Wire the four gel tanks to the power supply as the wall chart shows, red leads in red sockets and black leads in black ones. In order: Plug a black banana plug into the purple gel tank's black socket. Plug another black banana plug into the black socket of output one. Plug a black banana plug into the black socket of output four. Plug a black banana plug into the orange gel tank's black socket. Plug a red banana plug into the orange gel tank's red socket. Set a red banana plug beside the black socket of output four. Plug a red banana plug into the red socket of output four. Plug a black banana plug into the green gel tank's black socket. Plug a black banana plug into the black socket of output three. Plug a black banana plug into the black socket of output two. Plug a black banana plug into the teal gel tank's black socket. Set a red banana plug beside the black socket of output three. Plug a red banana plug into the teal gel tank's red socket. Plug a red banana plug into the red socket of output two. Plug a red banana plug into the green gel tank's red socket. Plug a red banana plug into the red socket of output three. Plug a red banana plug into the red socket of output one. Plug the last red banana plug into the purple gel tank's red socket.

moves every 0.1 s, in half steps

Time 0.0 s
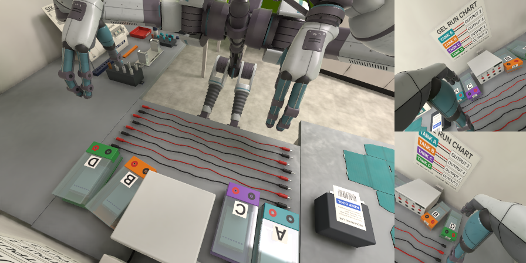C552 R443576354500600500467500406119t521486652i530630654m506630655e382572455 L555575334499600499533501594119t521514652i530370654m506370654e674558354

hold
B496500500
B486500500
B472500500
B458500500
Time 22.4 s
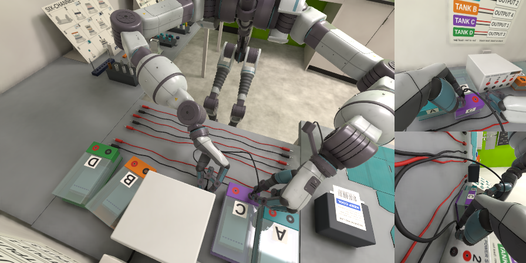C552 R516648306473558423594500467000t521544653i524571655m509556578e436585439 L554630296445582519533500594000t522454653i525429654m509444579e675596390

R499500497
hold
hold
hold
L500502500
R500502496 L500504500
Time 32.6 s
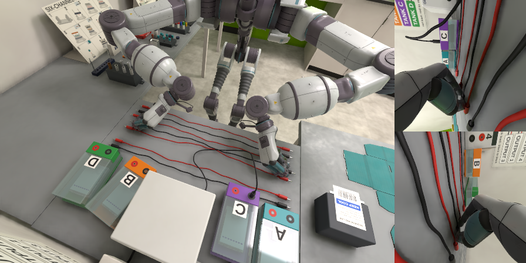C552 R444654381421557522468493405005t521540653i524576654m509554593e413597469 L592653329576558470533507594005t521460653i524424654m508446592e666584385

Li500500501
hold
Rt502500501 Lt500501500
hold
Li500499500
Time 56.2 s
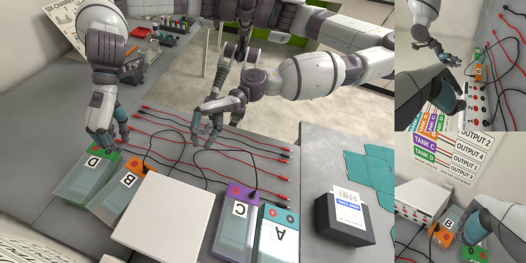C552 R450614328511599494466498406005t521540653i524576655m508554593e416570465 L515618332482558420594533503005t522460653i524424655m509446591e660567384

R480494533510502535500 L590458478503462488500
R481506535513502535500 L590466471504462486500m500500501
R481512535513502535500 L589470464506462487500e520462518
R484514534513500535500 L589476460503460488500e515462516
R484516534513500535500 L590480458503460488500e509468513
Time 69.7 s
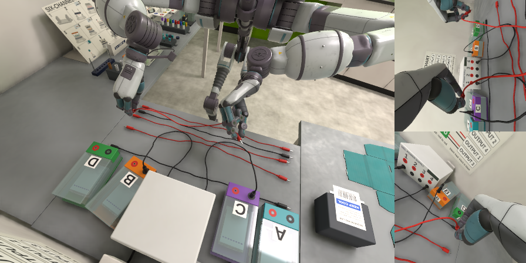C552 R449617364482598506465499406000t522544653i524571655m509556579e407563484 L540616341517562423589524538000t521454653i524429654m508444579e665558388

R492498474491500481500t501508497i501492497 L467500489497520505500e506508501
R490496473493500481500t501509497i501491497 L467500489497520505500t503486495i502513495e502504501
R490498473493500481500t501508498i501492498 L469500490499518506500t503484495i502515495
R490498473491500481500 L467500489499518506500t503485495i502513495
R490498473491500481500i501492497 L466500489497518505500t503484495i502515495
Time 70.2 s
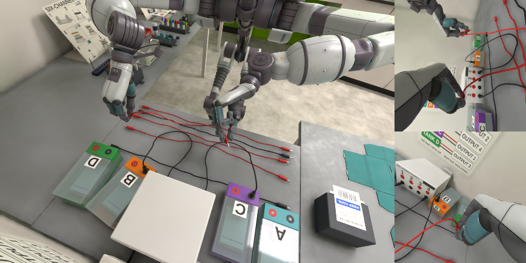C552 R448616356500600499465499406000t521544653i524571655m509556579e406567486 L530616338500560420593529522000t521454653i525429654m508444579e666560388

R492498474493500481500 L465502490497518505500t503485495i502513495
R492498474493500481500 L466502489497518505500t503487496i502511496
R493500472493500481500 L467502489499518506500t503485495i502513495
R493500472493500481500 L466502487499518506500t503484495i502515495e495510496
R491500472493500481500 L464504488497520505500t503483494i502516494
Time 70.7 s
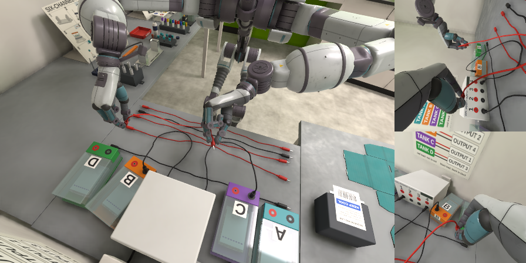C552 R446616349518598493465500406000t521544653i524571655m509556579e406571485 L520616335484559421594534507000t521454653i524429654m508444579e664563386

R490500473493500481500 L464504488497520505500
R493500472491500481500 L464506488497518505500
R493500472493500481500e501514494 L462506487497518505500
R491504472493500481500t502510497e502514490 L463508485499518506500t503488497i502510497m500500499
R492502470493500481500t502509498i501493498e503514495 L463510485499518506500t502490497i501509497
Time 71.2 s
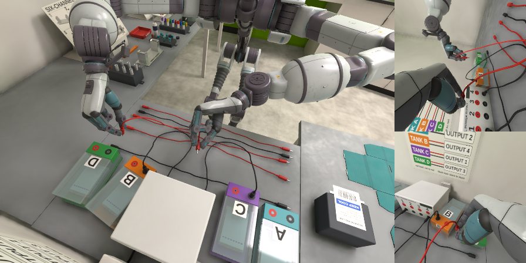C552 R445616341535593488465501406000t521544653i524571655m509556579e406576483 L509618331468556424592538490000t521455653i524429654m508444579e661569384

R494502471493500481500 L461510484497518505500t503488497i502511497
R494508471493500481500 L458516485497518505500t502490497i501509497
R495512469492500483500 L457520482497518505500t503488496i502511496
R495512469494500484500 L458524481497518505500t502490497i501509497
R499520469495500487500 L461532480500514504500t502492498i501507498
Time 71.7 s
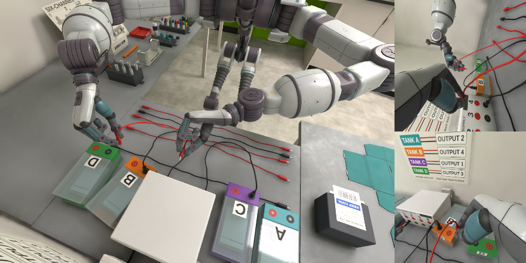C552 R444617332550585483466501406000t522545653i524571655m509556579e407581479 L497622327454553429587541474000t521455653i524429654m509444578e654580381

R503526470496500489500 L463538481500510504500t502490497i501509497
R508534477497500492500t502509497i502491497 L472538480t503488496i502511496
R509532486t501508497i501492497 L481536484t502490497i501509497
R506520496e500502500 L491520491t502492498i501507498
Rt502508498 Li501506498
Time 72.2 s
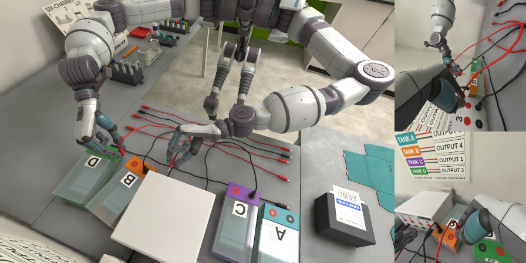C552 R446625327555582482466501406000t521544653i524571655m509556579e409586476 L490632322450552431585543470000t521455653i524429654m509444578e648592379

hold
hold
hold
R514506493 L491514496498500499500
R530512487503498497500 L485526491
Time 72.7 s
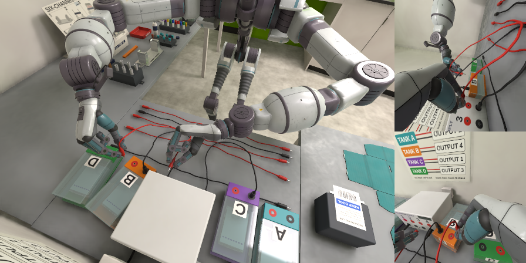C552 R447625327554582481466501406000t522544653i524571655m509556579e409586475 L490632322450552431585542470000t521455653i524428654m509444578e647593379

R535518487 L482530487
R527518488 L485526484
R516514494 L488518488
R510508498 L492508494
R504504500
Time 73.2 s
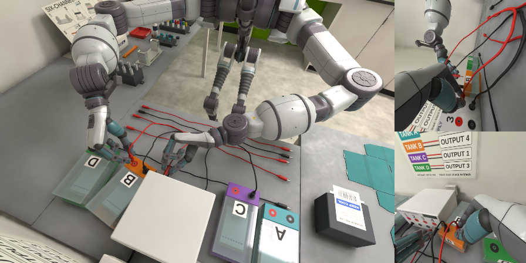C552 R453629324556581483467503406000t522544653i524571655m509556579e411587472 L486638319450552431585542470000t521455653i524428654m509444578e643599378

hold
hold
hold
R500506500 L498500495500498500500
R500510500 L498500490500496500500
R498510499 L497500492
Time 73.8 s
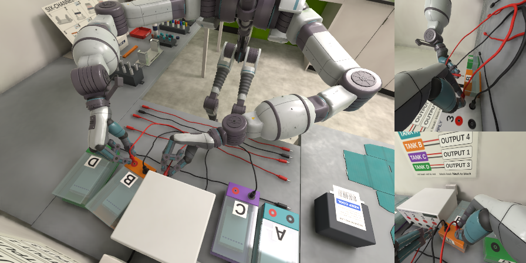C552 R453630324556581483467503406000t522544653i524571655m509556579e411588472 L486638318451552430586542471000t521455653i524428654m509444578e642599378

R498508499 L497500492
hold
R502504501 L499500497
L499500497
R500502500 L499500497
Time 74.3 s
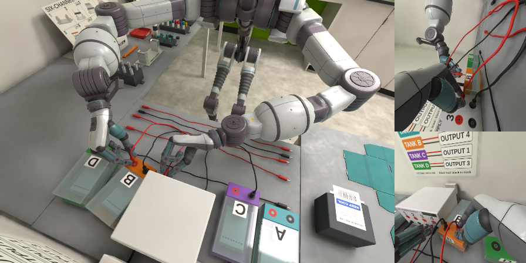C552 R453632324556581483467503406000t522544653i524571655m509556579e411589472 L485638316451552430586542471000t521455653i524428654m509444578e641599378

R498502499 L499500497
R500504500 L499500497
L499500497
hold
hold
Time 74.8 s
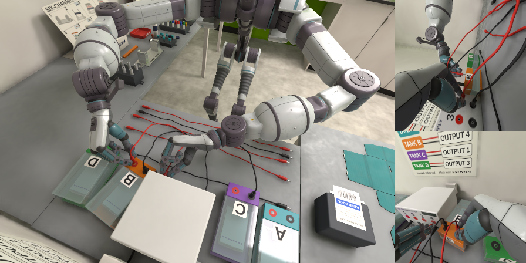C552 R453632324556581483467503406000t522544653i524571654m509556579e411589472 L485638316451552430586542471000t522455653i524428654m509444578e641599378

R500502500 L499500497
R500504500
L498500495
R500504500 Lt501491497i501508498m500500501
R501506498 Lt501489496i502510497
Rt500510497i501492498 L498502495t501487496i502512496
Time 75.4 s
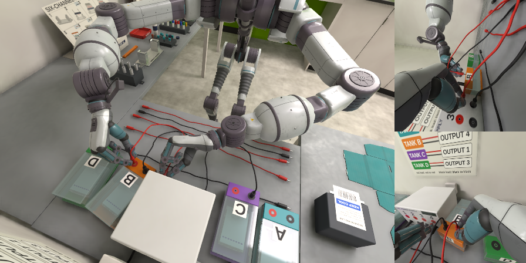C552 R453633324556581483467503406000t522544653i524571654m509556579e411589472 L485638315451552430586542471000t522454653i525428654m509444579e640599378

R500506500t501511496i502490497 Lt501486495i502514495
R500506500t501513496i502488496 L498502495t501487495i502512495
R500506500t501514495i502486495 L497502497t501496499i501504499
R501506498t502516495i503484494 Lt500500501i500500501m500500501
Rt502518494i503482494 L499502497t499504502i498492502m500501514
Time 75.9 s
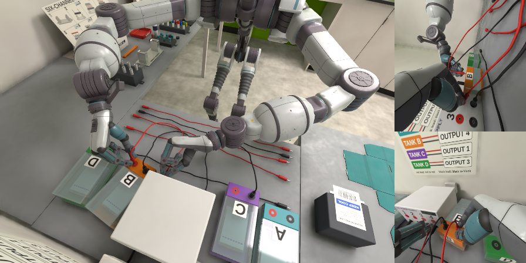C552 R453633324556581483467503406000t522545653i525571655m509556579e411590472 L485638314451552430586542471000t521449652i525432654m509445580e640599378

R500504500503500499500 Lt500500502
Re500492500 Li499495501
R500504500500500500500 Lt501497499i501505499m500500502
Lt502490496i502514496m500500496
Lt502484493i503520493
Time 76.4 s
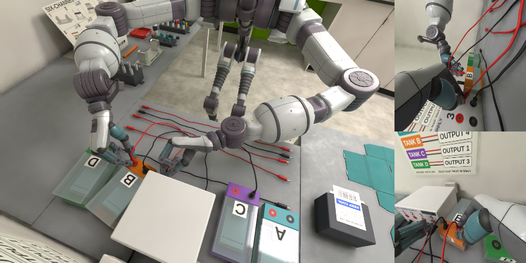C552 R453633324556581483467503406000t521545653i524571655m509556579e411589472 L485638314451552430586542471000t521447652i525433653m509446590e640599378

Lt502489496i502512496m500500496
Lt501496499i501505499m500500496
R500500500 Lt501499500i500502500m500500496
Lt501497499i500503499m500500496
Lt502495498i501505498m500500497
